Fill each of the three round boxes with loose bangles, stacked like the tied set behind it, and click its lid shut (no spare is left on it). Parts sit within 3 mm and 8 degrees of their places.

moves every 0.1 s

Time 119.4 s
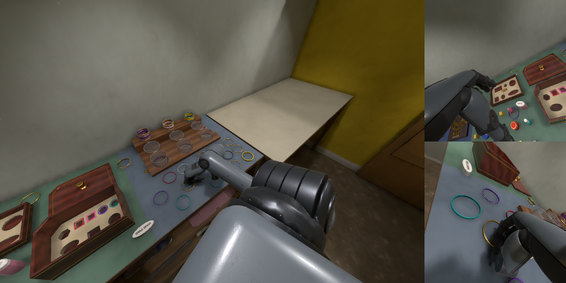C543 R476663347500600500400500495000t517538607i524552609m506544575r487540566e566618294 L362564247500600500581500442096t517513622i529394623m506393625r482393621e411526149 E446543

Rt501502499i500498498m500500498r500500499
Rt501504498i500496497m500500497r500500497
Rm500500497
Rm500500497r500500497
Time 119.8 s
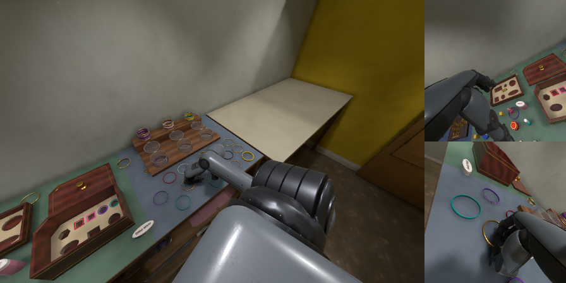C543 R476663347500600500400500495000t517538607i524552608m506544572r487540564e566618293 L362564247500600500581500442096t517513622i529394623m506393625r482393621e411526149 E446543

Rm500500497r500500497
Ri500495498m500500497
Rm500500497r500500497
hold
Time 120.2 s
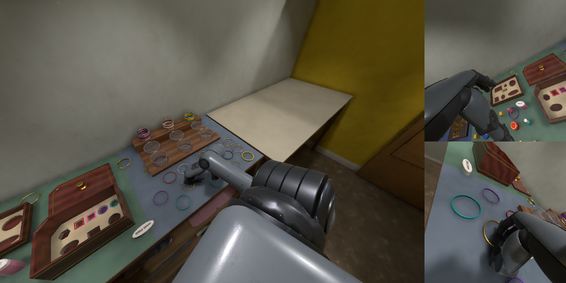C543 R476663347500600500400500495000t517538607i524552609m506544569r487540561e566618293 L362564247500600500581500442096t517513622i529394623m506393625r482393621e411526149 E446543

R500500501m500500497r500501497
R500492501
R498483502m500500497r500501498
R493473505502502497500
